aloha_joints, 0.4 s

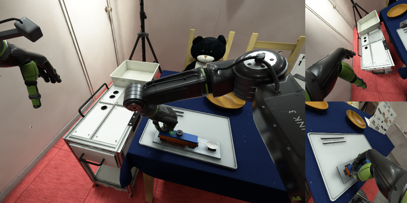R joints 105 11 -113 94 88 -103 155, 469 -98 75, 1 -1 -100, 22 -98 1, 19, tips 16 31 124, 24 64 125, 7 65 125, -10 43 56, -22 42 51. L joints 98 55 -60 113 -103 101 -128, 461 243 295, 0 0 -100, -100 0 0, 96, tips 15 12 123, 21 -106 124, 4 -106 125, -13 -107 122, -28 -104 102. Torso joints 268. Base. Camera 107 -9 517, 77 -9 -63, -12 -99 0
[1.716, 0.968, -1.051, 1.965, -1.793, 1.762, -2.240, 1.00, 0.015, 0.012, 0.123, 0.021, -0.106, 0.124, 0.004, -0.106, 0.125, -0.013, -0.107, 0.122, -0.028, -0.104, 0.102, 1.827, 0.199, -1.974, 1.635, 1.532, -1.804, 2.709, 0.20, 0.016, 0.031, 0.124, 0.024, 0.064, 0.125, 0.007, 0.065, 0.125, -0.010, 0.043, 0.056, -0.022, 0.042, 0.051, 0.268, 0.000, 0.000, 0.000]

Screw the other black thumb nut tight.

[1.718, 0.967, -1.051, 1.963, -1.792, 1.764, -2.240, 1.00, 0.015, 0.012, 0.123, 0.021, -0.106, 0.124, 0.004, -0.106, 0.125, -0.013, -0.107, 0.122, -0.028, -0.104, 0.102, 1.858, 0.238, -1.991, 1.738, 1.440, -1.738, 2.574, 0.28, 0.016, 0.026, 0.124, 0.024, 0.068, 0.125, 0.007, 0.070, 0.125, -0.010, 0.043, 0.056, -0.021, 0.041, 0.052, 0.267, 0.000, 0.000, 0.000]
